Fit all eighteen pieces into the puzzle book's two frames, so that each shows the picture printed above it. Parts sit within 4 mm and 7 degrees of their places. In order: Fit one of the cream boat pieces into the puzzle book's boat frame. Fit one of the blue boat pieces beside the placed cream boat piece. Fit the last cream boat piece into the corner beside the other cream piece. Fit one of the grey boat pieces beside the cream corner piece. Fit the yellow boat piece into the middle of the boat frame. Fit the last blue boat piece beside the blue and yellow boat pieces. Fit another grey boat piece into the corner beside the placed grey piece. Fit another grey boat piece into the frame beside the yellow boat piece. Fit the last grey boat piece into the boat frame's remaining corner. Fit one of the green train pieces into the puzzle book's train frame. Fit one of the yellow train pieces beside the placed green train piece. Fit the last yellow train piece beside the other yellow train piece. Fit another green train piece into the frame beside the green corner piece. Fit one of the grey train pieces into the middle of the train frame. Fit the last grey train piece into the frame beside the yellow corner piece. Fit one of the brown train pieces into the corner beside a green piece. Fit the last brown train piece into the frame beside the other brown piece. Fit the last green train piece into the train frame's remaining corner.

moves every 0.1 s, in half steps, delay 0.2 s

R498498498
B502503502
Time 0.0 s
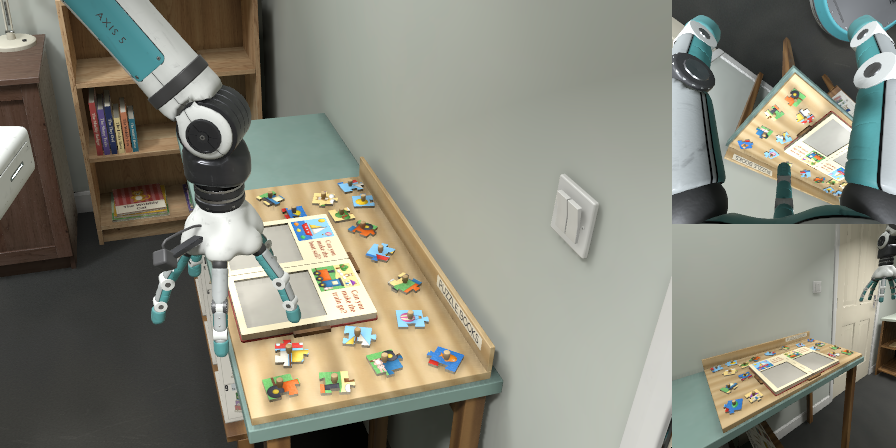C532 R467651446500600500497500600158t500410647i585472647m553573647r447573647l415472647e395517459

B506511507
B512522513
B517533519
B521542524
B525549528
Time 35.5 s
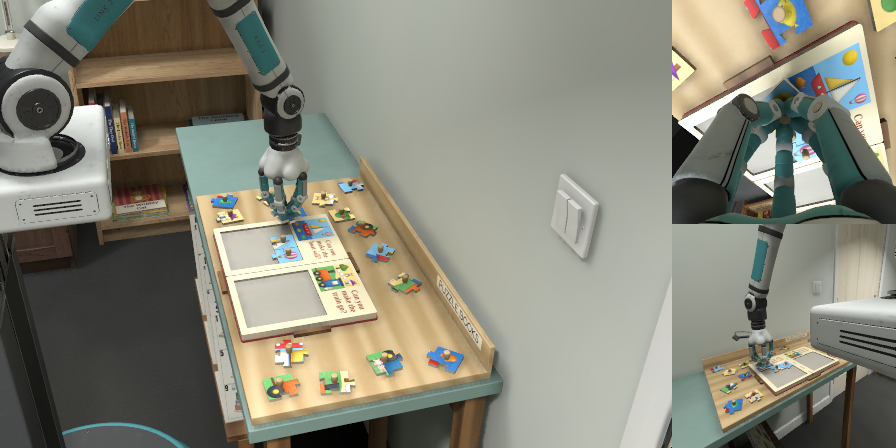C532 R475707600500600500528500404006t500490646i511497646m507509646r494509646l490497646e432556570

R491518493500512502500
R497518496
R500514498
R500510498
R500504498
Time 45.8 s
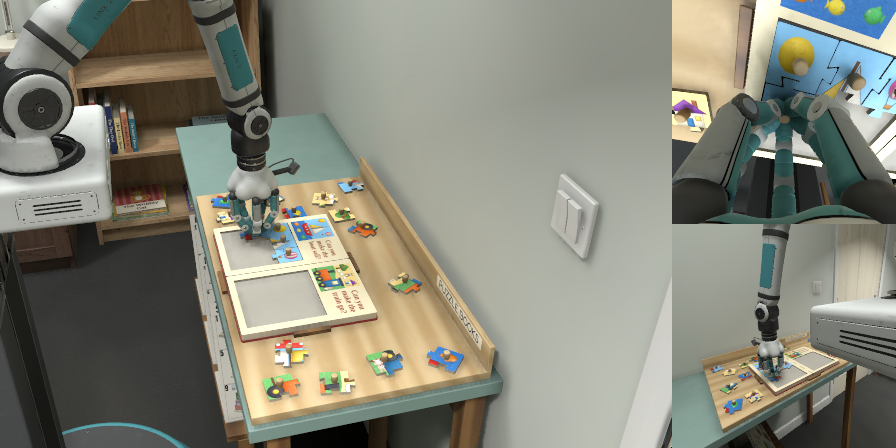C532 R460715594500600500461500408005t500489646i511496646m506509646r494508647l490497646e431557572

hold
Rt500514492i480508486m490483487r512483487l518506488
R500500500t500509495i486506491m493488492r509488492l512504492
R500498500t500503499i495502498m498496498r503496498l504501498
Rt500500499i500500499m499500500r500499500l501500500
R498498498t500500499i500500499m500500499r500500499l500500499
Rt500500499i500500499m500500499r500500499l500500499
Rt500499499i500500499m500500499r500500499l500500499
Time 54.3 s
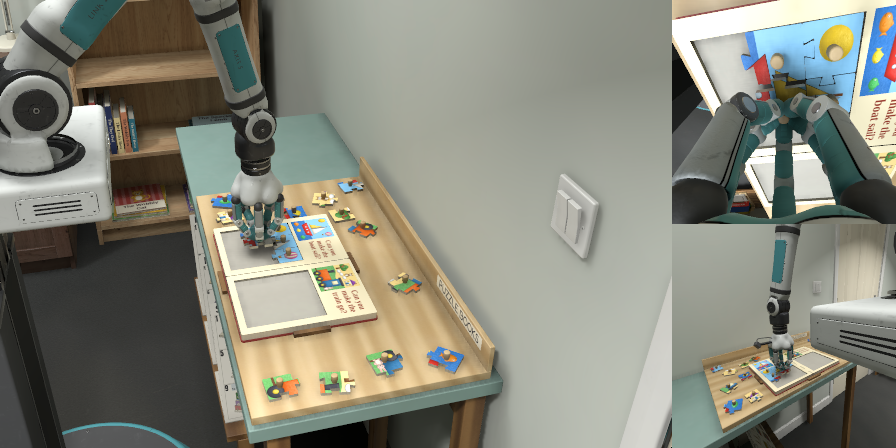C532 R464712583500600500568500427006t500489645i510497646m506509646r493509646l489497646e433554564

hold
hold
R500498498t500516489m485479482
hold
hold
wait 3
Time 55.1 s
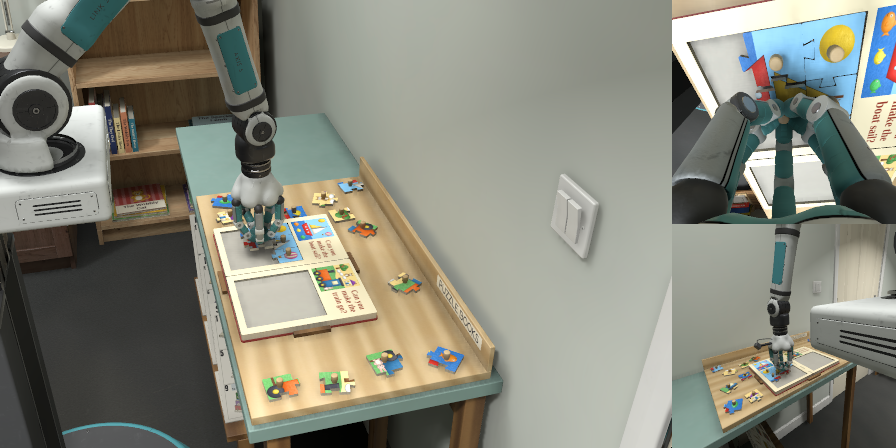C532 R464713582500600500568500427006t500489645i510497646m506509646r493509646l489497646e433554564

R499498496
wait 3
R498500498
R498502498i477507484r515481484l521507485
R500506498
R500510498
R500508498
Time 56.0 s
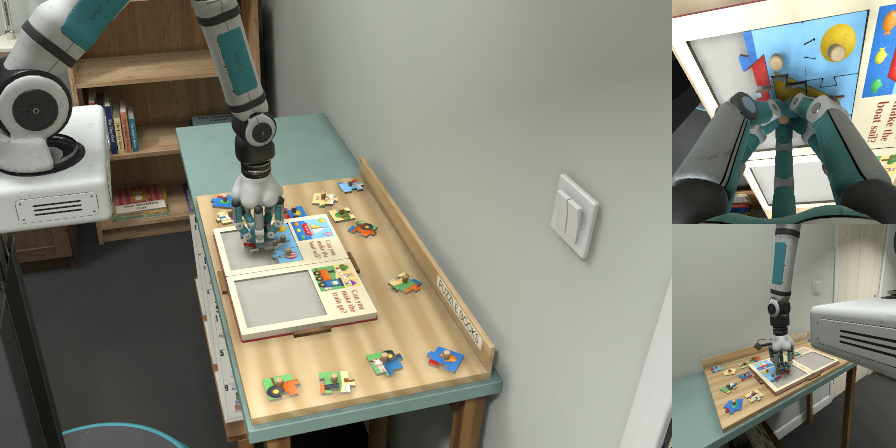C532 R464713582500600500568500427006t500489645i510497646m506509646r493509646l489497646e434555564

R500506498
hold
R498500498
hold
hold
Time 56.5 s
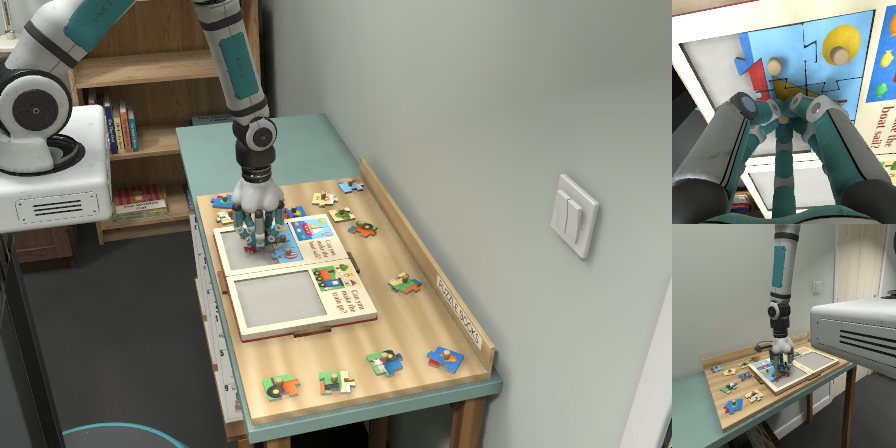C532 R464715582500600500568500427006t500489645i510496646m506509646r494509646l489496646e435556565

R500498498t500514491i480507486m486481484r513483486l518507488
R502498500500502500500t500510495i486504492m490487490r509488492l512504493
Rt500503498i495502497m496495497r503496497l504502498
R500498498t500500499i500500499m501500500r500500499l500500499
Ri500500499r500500499l500500499
Rt500500499i500500499m500500499r500500499l500500499
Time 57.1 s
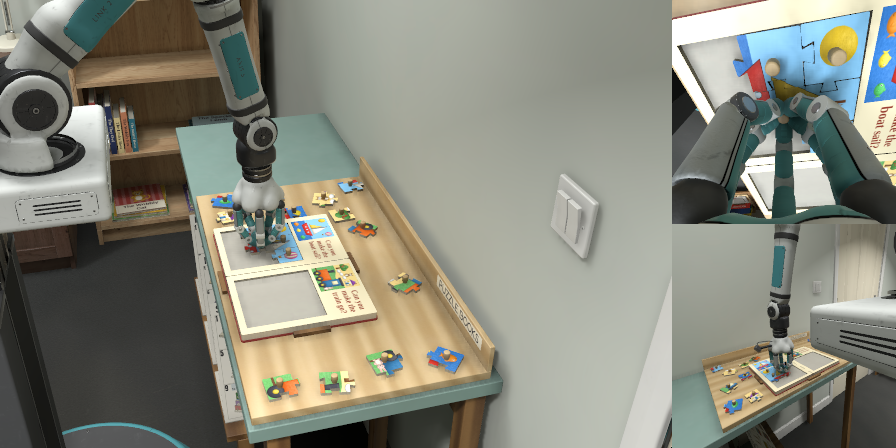C532 R464715583500600500568500426009t500487646i512496647m508510647r492510646l488496646e435556565

Rt500499500i501500500m500500499r500501500l500500499
Rt500497500i502499500m501502500r499502500l498499500
Rt500494500i507498500m504506500r496505500l494498500
Rt500494500i507498500m504506500
Rt500496501
R498494498t500500501i501500501m500501501r500501501l499500501
R498482498
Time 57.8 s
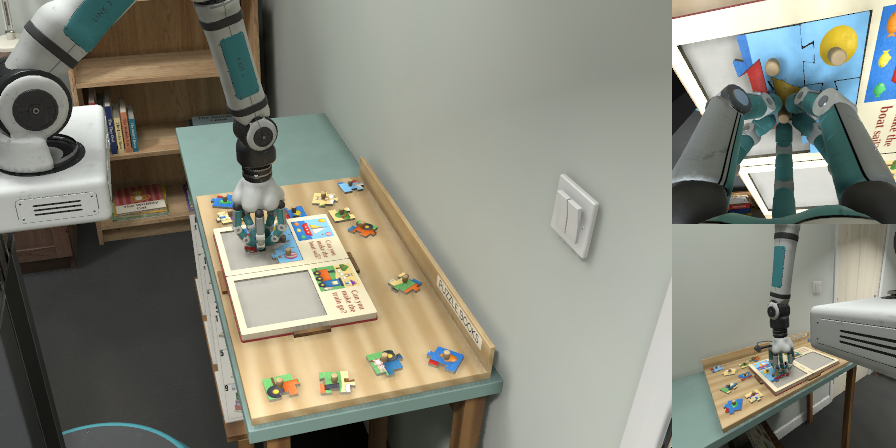C532 R464715583500600500568500426021t500481646i518494646m511515646r489515646l482494646e435556565

R500468498i499501500
R500458498
R503458504t500501500i497501500m499498500r501498500l502501500
R513474520i497501499m498497499r501498499l503501499
R527492540500502500500t500504498i493502497m496494497r504494497l507502497
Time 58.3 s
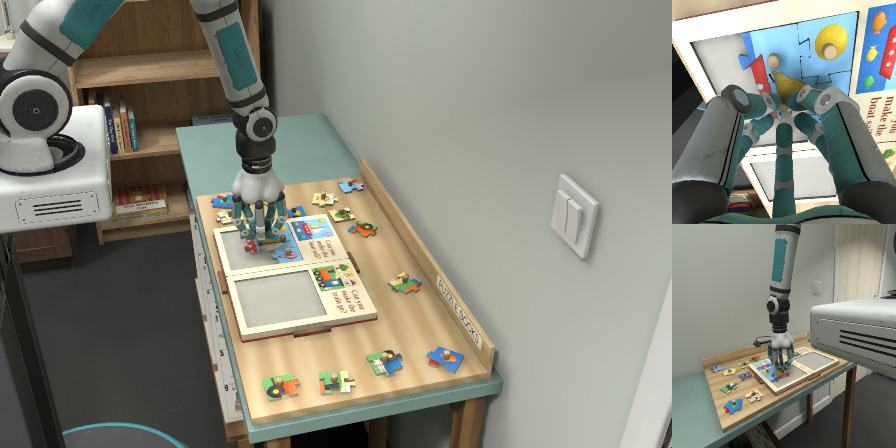C532 R464708583500600500568500426021t500482646i518494647m511515647r489515647l482494647e430551562

R541500562500504500500t500501500i499500500m500499500r500499500l501500500
R554498580500506498500t500502499i496501498m498497498r502497499l504501498
R561498591501506496500t500499501i502499501m501501501r499501501l499499501
R564498595503506493500t500501500i499500500m499499500r500499500l501500500
R564498597503508491500t500503499i496501498m497497498r502497498l504501498
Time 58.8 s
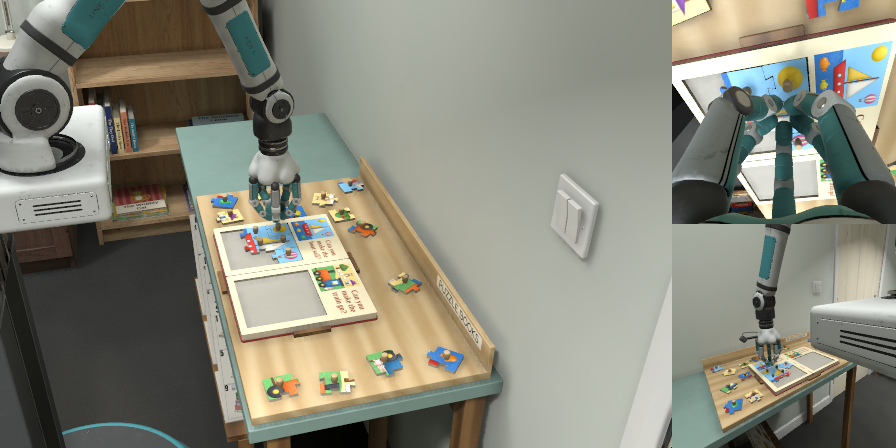C532 R475706599501600500565499424013t500484646i513496645m508511645r492512645l487496645e432557570

R565498599505508491500t500500501i501500500m500501500r500501500l499500500
R565498599505506491500t500499501i502499501m502502501r499502501l498500501
R564496597504506489500i503499502l497499502
R564496597506506485500
R562498595508506485500
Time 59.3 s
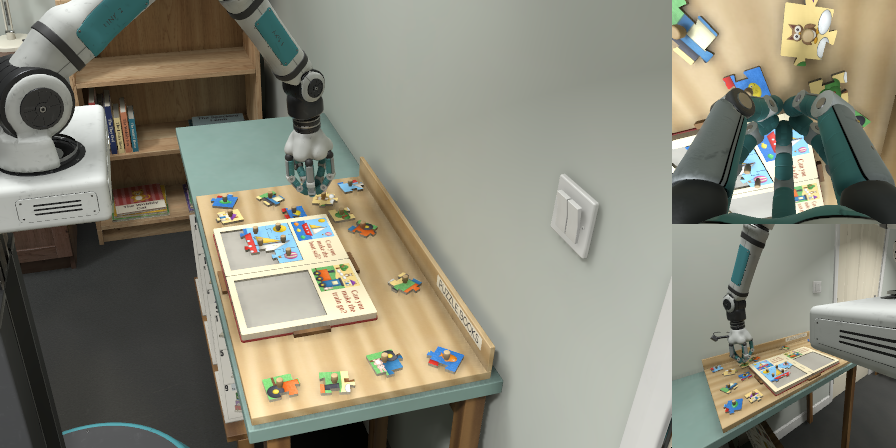C532 R494706627508600502560496420014t500484647i514495646m508512646r491512646l486496646e436570582

R557498586508506485500
R548498573506504487500
R533496551504502489500
R519496529503502493500
R508496511
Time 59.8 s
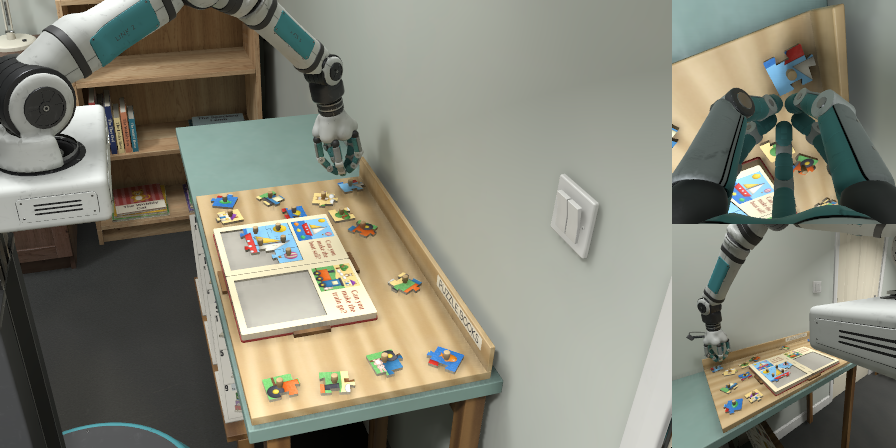C532 R510706651520598505555493417015t500484647i515495647m509512646r491513646l485495647e438585590

R502498500502500498500
hold
hold
R498512498
R498526498
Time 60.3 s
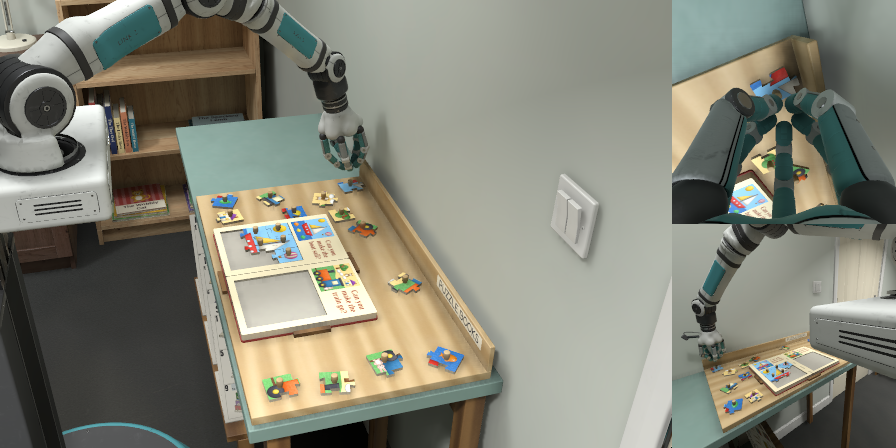C532 R512706654523597506554493416015t500484647i515495647m509512646r491513646l485495647e438586591

R499536496
R500538498
R499534496
R500522498
R500510498
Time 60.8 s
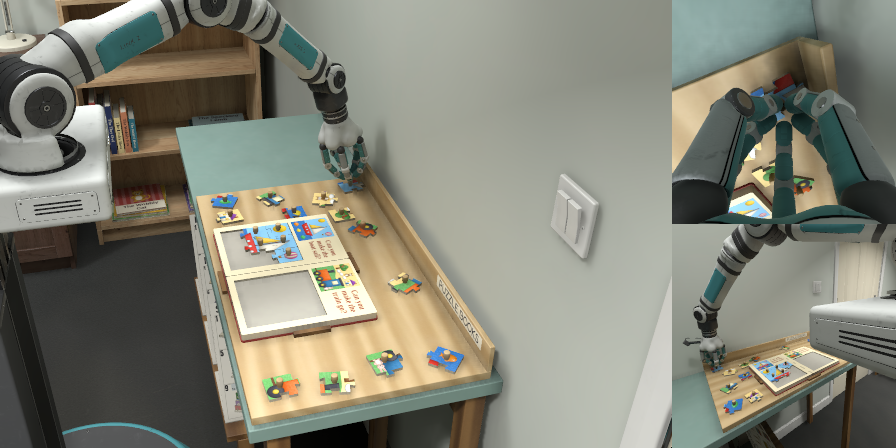C532 R512715654523597506554493416015t500484647i515495647m509512646r491513646l485495647e440593592

R497504496t500502500i499501500m499499501r500499501l501501500
R493500495t500503499i497501498m498498499r501498499l503501498
R491500495t500507496i490503495m494493495r505493495l509503495
R485498494t500501499i498501499m499498499r501499499l501500499
R483496493t500499501i501500501m501501501r499501501l499500501
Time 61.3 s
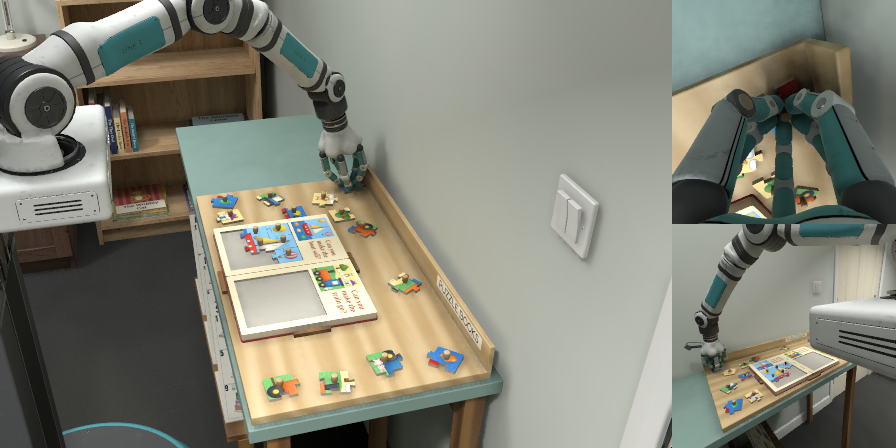C532 R512718654523597506554493416012t500486646i513496646m508511646r491511646l487496646e440594593

R483496493t500502499i497501498m498496498r502497498l504501498
R487496494t500505498i493502496m495493496r505494496l507502496
R493498497500500502500t500502498i496501497m497496497r503497497l504501497
R498498498499500506500t500497500i502500500m501502500r499502500l498500500
R502498498496500513500t500494501i506498501m504505501r497505501l495498501
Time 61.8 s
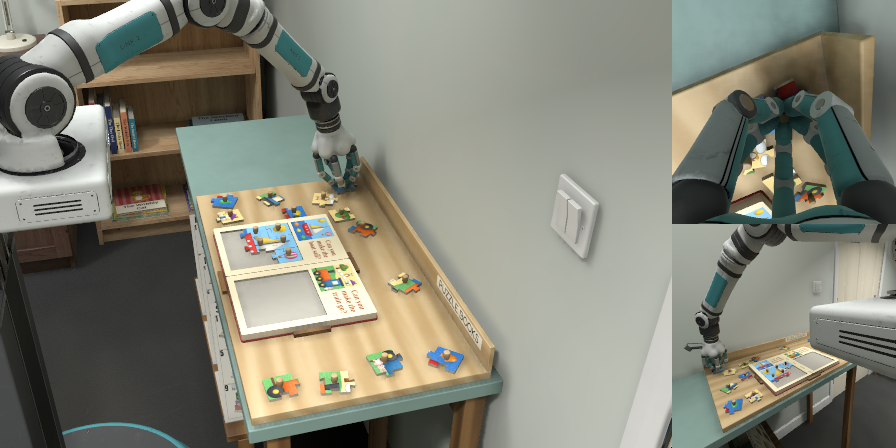C532 R508718653523597506554493416008t500488645i512496645m507510645r492510645l488496645e438591593

R504500499495500519500t500494502i506498502m504505502r497505502l494498502
R504500499493500521500m503504501
R502498500493500521500t500501500i500500501m499500500r500500501l500500501
R502496500497500517500t500506500i496502500m497496500r502497500l504502500
R502496498498500512500i495502500m497496500l505502500
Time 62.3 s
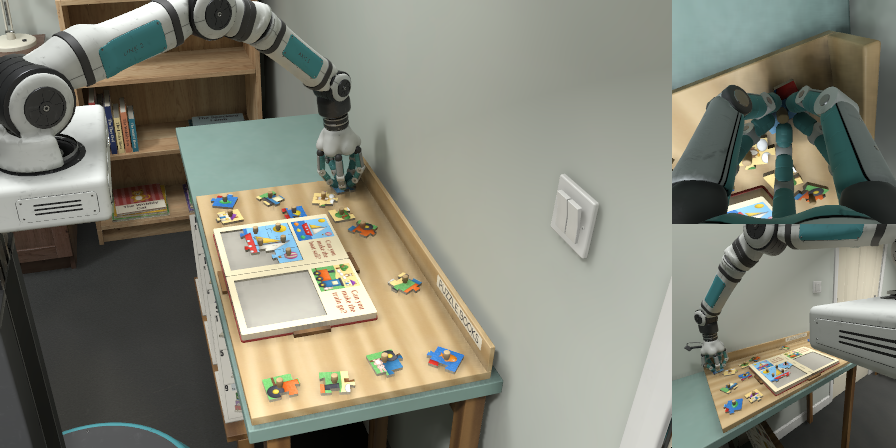C532 R509718653508600502555497416021t500481647i517494647m511515646r489515646l482494647e442601592

Rt500505500i495502500m497496500r503496500l505502500
Rt500505500i495502500m497496500r502496500l505502500
Rt500505500i494502500m497496500r503496500l506502500
Rt500500499i494502499m500500499r500500499l501500499
Rt500505497i494502496m496495496r503495497l507502496
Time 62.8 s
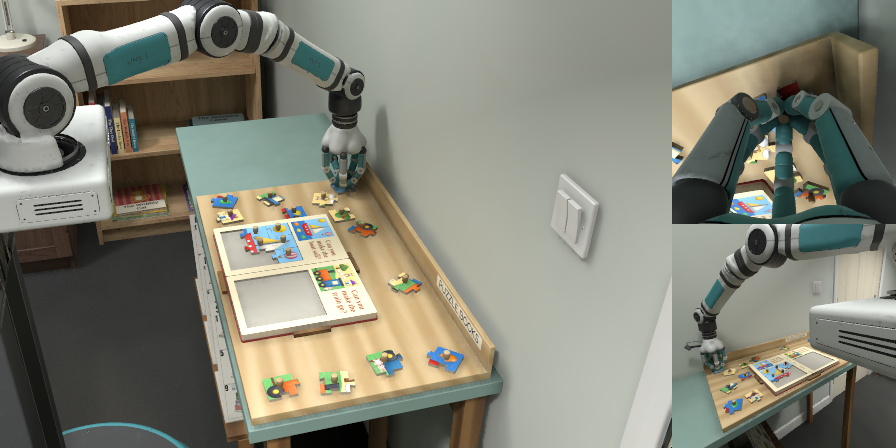C532 R509718653500600500555500416009t500488648i512496648m507511647r492511647l487496648e443605592

Rt500512493i485505490m491487490r509487491l516505490
Rt500515492i481506487m488483488r512483488l521506487
Rl520506487
hold
hold
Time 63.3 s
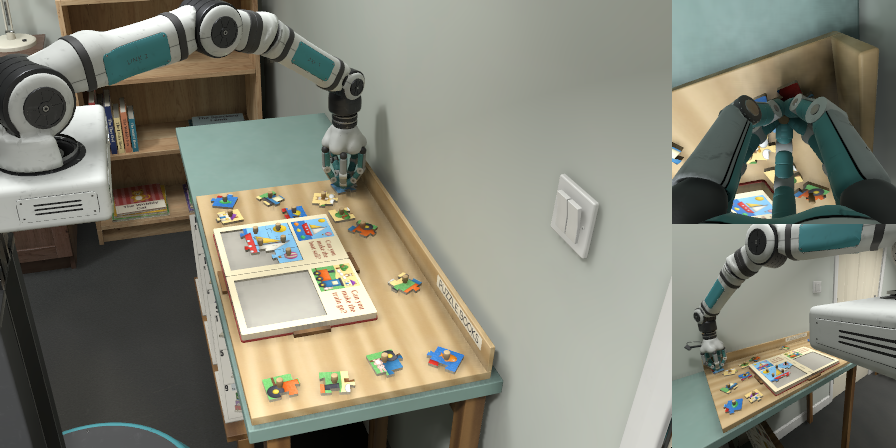C532 R509718653500600500555500416006t500490647i510497647m506509647r493510646l489497647e443605592

R497478496
R497456496
R497444496
R494446491500496500500
R488466476500488500500
R479488457500480500500
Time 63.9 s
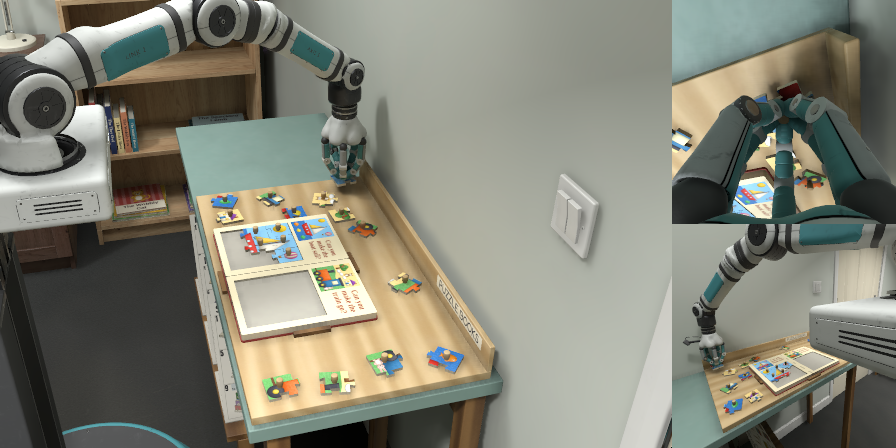C532 R509709653500600500555500417006t500490647i510497647m506509647r493510646l489497647e442596591

R467496432498468500500
R456496414498458500500
R450496403500454502500t500514491i481506486m488483487r511483487l520507486
R449498399500450502500t500516490i479507485m487482485r513481485l523507484
R449498399500450500500t500518489i477508483m486480483r514479483l525508482
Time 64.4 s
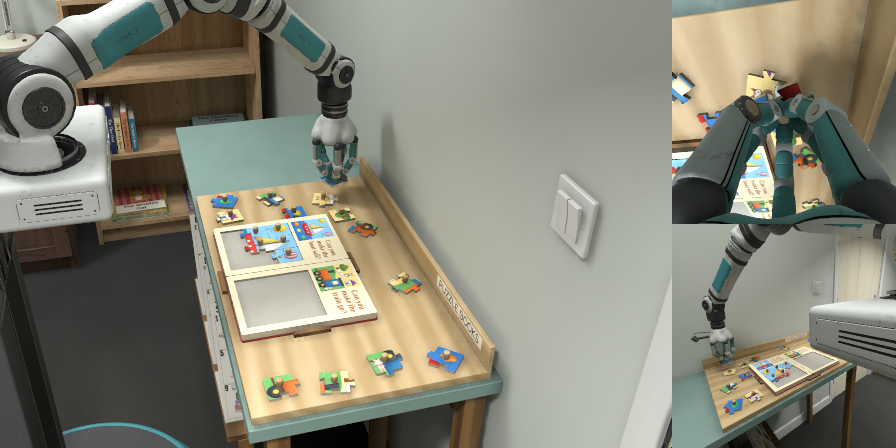C532 R500706636500600500577500436006t500490647i510497647m506509647r493510646l489497647e439577583

R449498397498450500500t500518488i476508482m485479482r515478482l526508481
R449498397498450500500
R449498399500450500500
R449498399500450502500
R449498399498448502500
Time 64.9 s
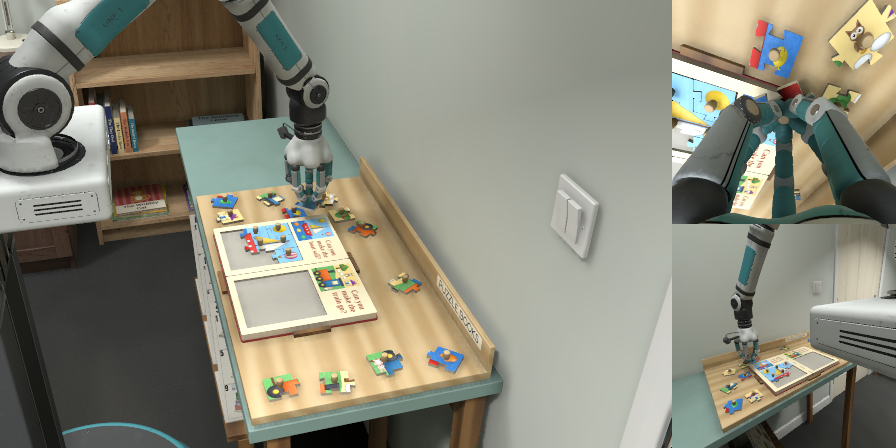C532 R486707608501600500598499479006t500490646i509497647m506509646r493510646l489497647e435561571

R449498399498448500500
R449498399498450500500
R453500408498456500500
R461502421500462500500
R473508446500472500500
